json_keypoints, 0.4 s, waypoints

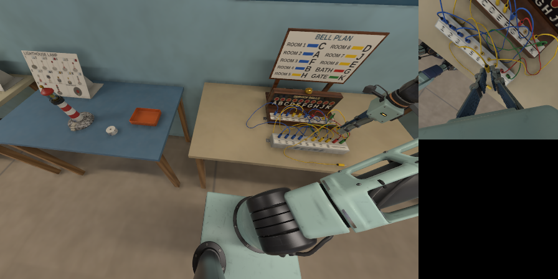R 453 -419 180, 9 13 -99, 83 -55 1, 13. Base. Camera -10 143 687, 54 7 -84, 13 -99 0
{"arm": {"points": [441.5, -434.4, 298.3, 439.2, -409.5, 179.8, 466.4, -427.5, 179.9]}, "base": [0.0, 0.0, 0.000]}

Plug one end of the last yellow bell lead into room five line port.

{"arm": {"points": [409.3, -418.1, 277.2, 458.1, -372.5, 177.0, 469.6, -388.8, 177.1]}, "base": [0.0, -0.1, 0.000]}
